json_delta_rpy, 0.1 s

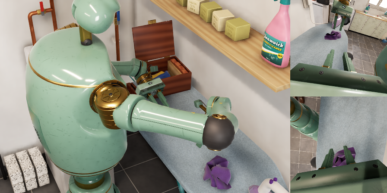R 390 -206 996, -2 33 -94, 92 37 11, 32. L 333 17 1020, 14 -91 -40, -99 -15 0, 28. Base. Camera -268 -1173 2016, 33 75 -58, 91 -41 -1

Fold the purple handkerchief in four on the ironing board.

{"right": {"position": {"x": 4.3, "y": -0.2, "z": -2.6}, "rotation": {"roll": -0.8, "pitch": 0.2, "yaw": 3.2}, "grip": 0.32}}
